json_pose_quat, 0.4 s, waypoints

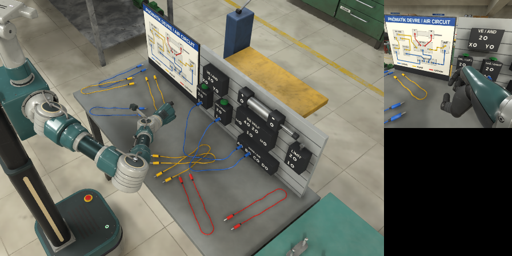R 523 -141 128, 34 58 -74, 92 -4 39, 11, tips 17 29 106, 17 65 108, 7 44 74, -10 40 66, -22 39 60. Base. Camera -72 -1120 1277, 41 53 -74, 79 -61 0
{"arm": {"position": [0.523, -0.141, 0.128], "rotation": [0.077, -0.630, -0.688, -0.353], "gripper": 0.011, "thumb": [0.017, 0.029, 0.106], "index": [0.017, 0.065, 0.108], "middle": [0.007, 0.044, 0.074], "ring": [-0.010, 0.040, 0.066], "little": [-0.022, 0.039, 0.060]}, "base": [0.000, 0.000, 0.000]}

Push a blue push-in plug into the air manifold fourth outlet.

{"arm": {"position": [0.498, -0.130, 0.122], "rotation": [0.162, -0.456, -0.813, -0.325], "index": [0.018, 0.065, 0.108], "ring": [-0.010, 0.041, 0.066], "little": [-0.021, 0.040, 0.059]}}
